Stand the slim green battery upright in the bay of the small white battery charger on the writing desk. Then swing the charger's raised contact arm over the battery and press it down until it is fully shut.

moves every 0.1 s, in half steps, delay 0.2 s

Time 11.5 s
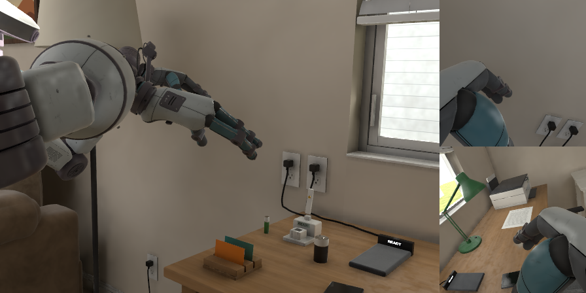C510 R503535476558564551569495428119t521486652i530630654m506630655e444514357 L481524636571565471457507410119t521513652i530370654m506370654e365581659

hold
Ri499500500m500498500
Ri497500500m500476498
Ri494500500m501446482
Ri493500499m502432454
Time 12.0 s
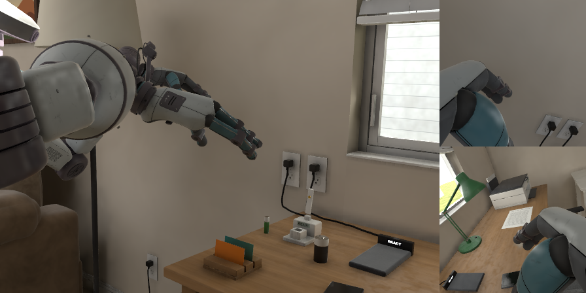C510 R503535476558564551569495428119t521486652i529630654m506629654e444514357 L481524636571565471457507410119t521513652i530370654m506370654e365581659

Rm502449448
Rm502477461
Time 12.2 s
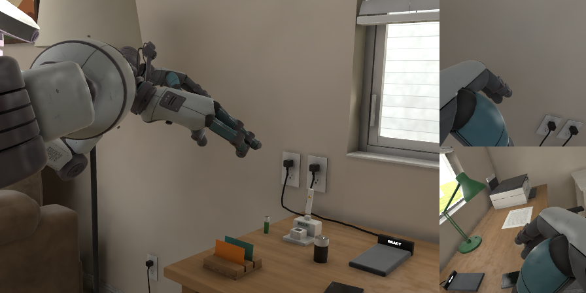C510 R503535476558564551569495428103t521486652i526629653m506591646e444514357 L481524636571565471457507410119t521513652i530370654m506370654e365581659

hold
Rm501498492
